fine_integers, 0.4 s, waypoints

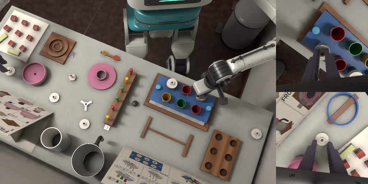R 230 -725 72, 0 0 -100, -99 -17 0, 28. L 428 120 103, 0 0 -100, 34 -94 0, 15. Base. Camera 728 -157 1185, -29 1 -96, 7 100 -1
22954,-72526,7233,24048,-20206,-62,2810,42789,11991,10289,30919,5417,-43,1451,0,0,0

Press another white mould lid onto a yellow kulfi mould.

22961,-72523,7235,24049,-20205,-63,2810,42787,11991,9389,30933,5301,6,15,-2,0,-4
